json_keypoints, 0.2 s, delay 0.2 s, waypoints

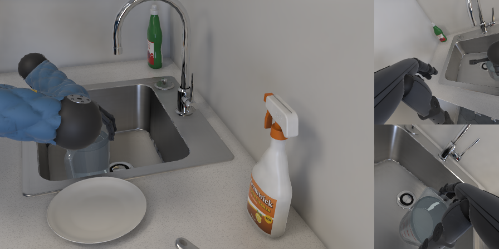R 478 -309 197, -4 3 -100, 73 -68 -5, 96, tips 17 -12 121, 30 114 118, 6 115 121, -18 109 120. L 360 -67 481, 0 0 -100, -100 0 0, 96, tips 17 13 122, 29 -106 123, 6 -107 125, -18 -107 121. Camera -241 -935 772, 78 36 -51, 44 -90 3
{"right": {"points": [483.2, -312.7, 317.2, 435.6, -269.4, 200.4, 520.7, -347.9, 194.2], "thumb": [17.4, -12.3, 121.3], "index": [30.0, 114.4, 117.5], "middle": [5.6, 115.1, 120.7], "ring": [-18.2, 108.6, 119.5]}, "left": {"points": [360.6, -67.1, 600.5, 302.2, -66.9, 480.7, 418.2, -66.7, 480.3], "thumb": [16.9, 12.6, 122.0], "index": [29.1, -106.0, 123.5], "middle": [5.6, -106.9, 124.6], "ring": [-18.0, -107.0, 121.0]}}

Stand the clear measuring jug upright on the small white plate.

{"right": {"points": [482.3, -313.3, 320.8, 435.7, -269.5, 203.9, 520.6, -348.4, 198.1], "thumb": [18.4, 24.7, 123.3], "index": [29.2, 93.7, 123.2], "middle": [5.6, 96.3, 122.8], "ring": [-18.2, 104.4, 120.7]}, "left": {"points": [360.3, -66.4, 600.8, 302.1, -66.4, 480.9, 418.1, -66.2, 480.7]}}
